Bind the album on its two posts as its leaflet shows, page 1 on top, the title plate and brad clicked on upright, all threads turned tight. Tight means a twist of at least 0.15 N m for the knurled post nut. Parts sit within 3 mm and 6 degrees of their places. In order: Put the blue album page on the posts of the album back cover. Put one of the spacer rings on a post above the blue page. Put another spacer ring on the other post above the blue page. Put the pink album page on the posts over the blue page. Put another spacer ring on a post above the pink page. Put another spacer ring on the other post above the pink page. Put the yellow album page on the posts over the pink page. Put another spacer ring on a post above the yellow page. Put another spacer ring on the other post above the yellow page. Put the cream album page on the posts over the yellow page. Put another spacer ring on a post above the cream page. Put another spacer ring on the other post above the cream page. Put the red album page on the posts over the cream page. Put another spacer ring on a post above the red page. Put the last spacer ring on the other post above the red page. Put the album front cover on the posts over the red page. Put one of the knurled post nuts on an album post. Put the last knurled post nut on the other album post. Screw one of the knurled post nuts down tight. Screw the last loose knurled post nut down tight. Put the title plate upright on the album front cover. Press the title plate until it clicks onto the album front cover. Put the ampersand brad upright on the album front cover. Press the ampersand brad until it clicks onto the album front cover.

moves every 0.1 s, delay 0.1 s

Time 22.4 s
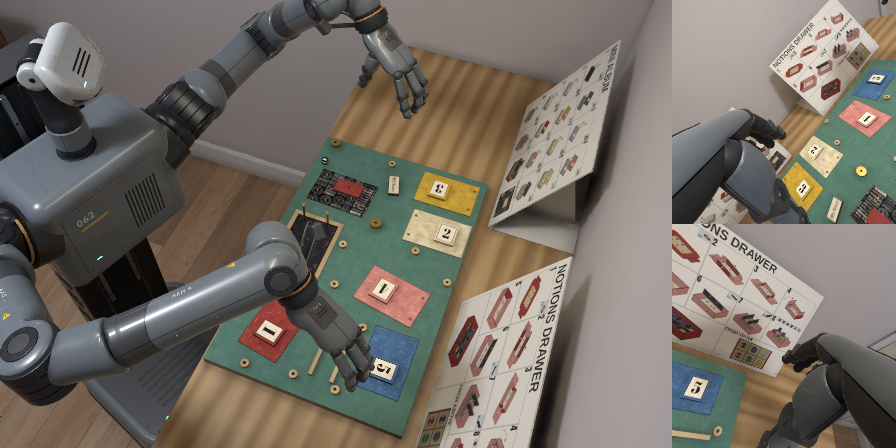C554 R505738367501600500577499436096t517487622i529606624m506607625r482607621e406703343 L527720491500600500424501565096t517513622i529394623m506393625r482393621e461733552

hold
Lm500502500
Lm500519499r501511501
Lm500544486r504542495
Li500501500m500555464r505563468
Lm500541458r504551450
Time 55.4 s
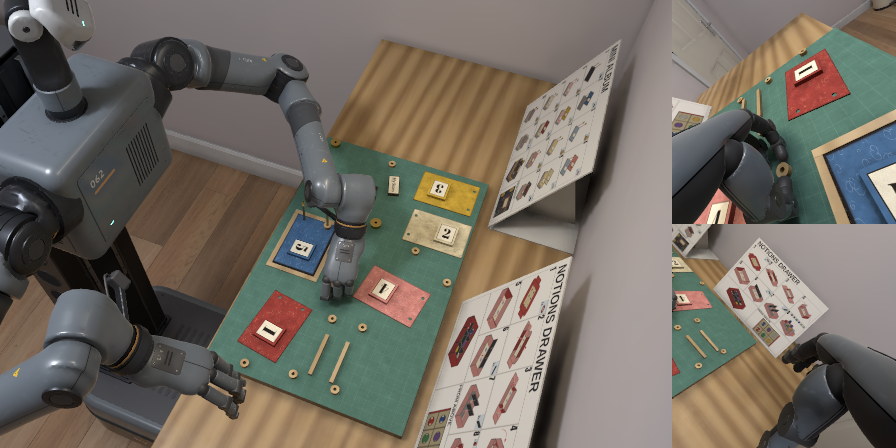C554 R455724344500600500599500489096t517487622i529606623m506607625r482607621e360724327 L503794427500600500520500598007t517470607i525438609m506456575r487460567e473745531

Lt500502500i500501500
Lt501500499i500502499m500500499r500500499
Lt501497498i500503498m500500497r500500497
hold
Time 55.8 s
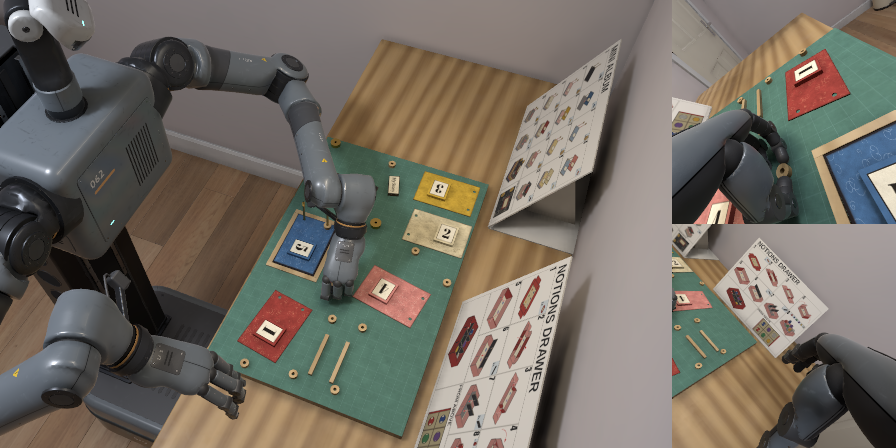C554 R455724344500600500599500489096t517487622i529606623m506607625r482607621e360724327 L503794427500600500520500598006t517471608i525441609m506456575r487460566e473745531

Lt501495499i500504499m500500497r500500497
Lm500500497r500500497
Lt500496499m500500497r500500497
Lt500496499i499505498m500500497r500500497
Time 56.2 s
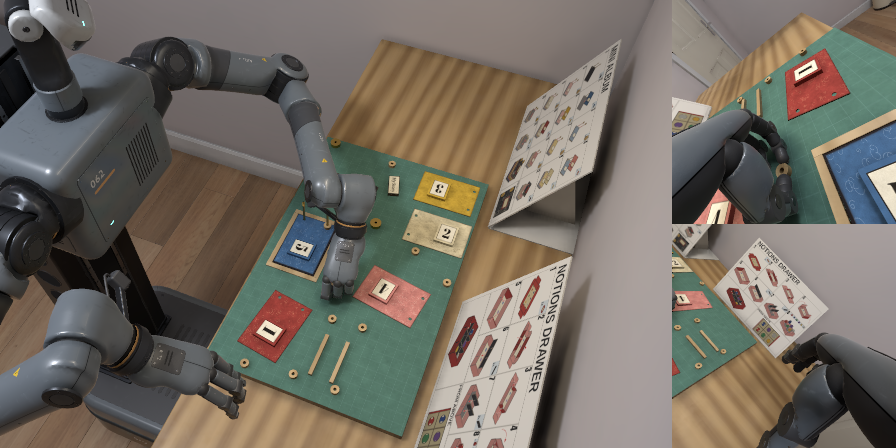C554 R455724345500600500599500489096t517487622i529606623m506607625r482607621e360724327 L503794427500600500520500598004t517469607i525442609m506456571r487460563e473745531

Lm500500497r500500497
L500499500t501495499m500500497
L500489501500502500500m500500497r500499498
L498478504500505500500
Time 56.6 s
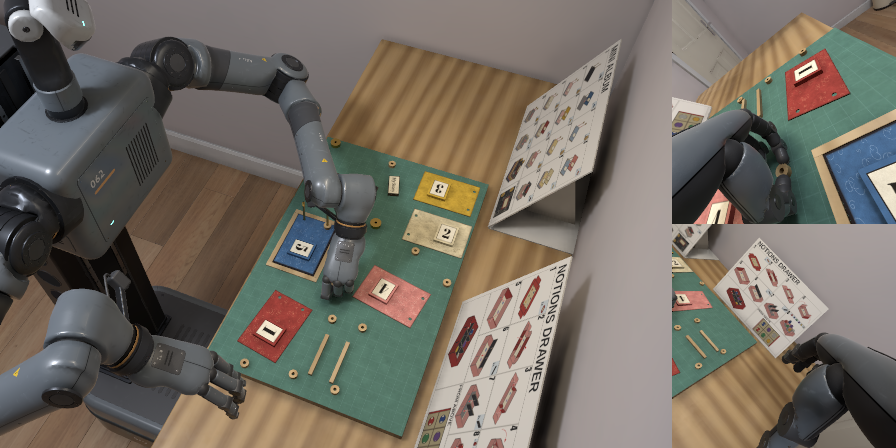C554 R455724345500600500599500489096t517487622i529606623m506607625r482607621e360724327 L503794427500600500520500598003t516469607i525442609m506456567r487460559e473745531

L493473515500512500500m500499498r500499499
L487474528500520500500
L481477537500525500500m500499498r500499499
L479481543500526501500
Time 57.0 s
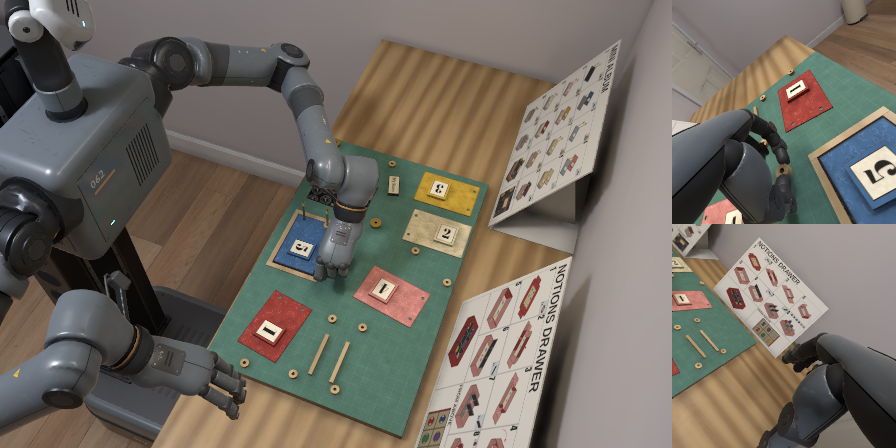C554 R455724344500600500599500489096t517487622i529606623m506607625r482607621e360724327 L500784433501600500537500593004t516469607i525442609m506455564r487458558e474739536

L479483544500526501500
L478484544500527501500e491478521
L479484542501526501500
L481486539501523501500
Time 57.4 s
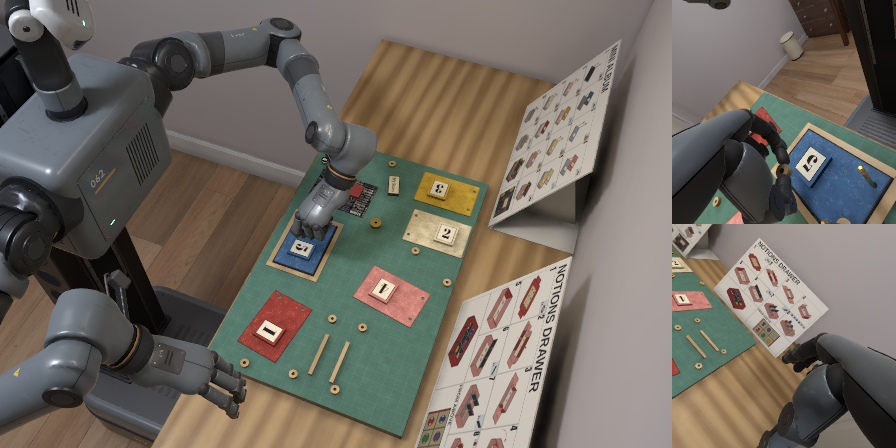C554 R455724345500600500599500489096t517487622i529606623m506607625r482607621e360724327 L491777450501600499567500575004t516469607i525442609m506455563r486458557e469730547

L486496529501518502500
L491505519501512501500
L496506509501506501500
hold
